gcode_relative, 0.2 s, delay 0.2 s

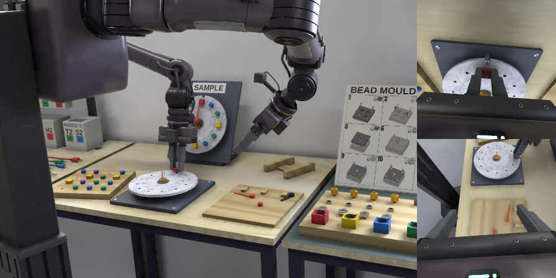R 411 -189 189, -28 64 -72, 92 40 0, 110. L 423 120 59, -21 -7 -98, 32 -95 0, 17. Base. Camera -530 -1083 571, 65 71 -27, 73 -68 -7

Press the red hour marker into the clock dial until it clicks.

T2 G91 G1 X-3.1 Y-0.7 Z-0.6 A2.3 B-6.0 C-0.2 S0.0
